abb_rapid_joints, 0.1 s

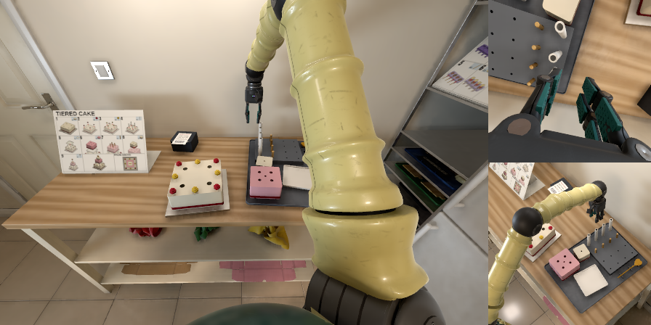R joints 140 19 -22 76 1 -60 11, 787 -619 210, 0 1 -100, 66 75 0, 37. Torso joints 555. Base. Head -37 38. Camera 119 -53 616, 62 -48 -62, -61 -80 0
MoveAbsJ [139.7,19.4,-22.3,76.2,1.1,-60.1,11.3], vmax, fine, tool0;
g_MoveTo 37.4;
Set_torso [555.2];
Set_base [0.0,0.0,0.0];
Set_head [-37.3,38.3];

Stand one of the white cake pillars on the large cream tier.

MoveAbsJ [135.6,22.7,-22.0,68.6,0.7,-62.5,9.3], vmax, fine, tool0;
Set_head [-37.2,38.3];
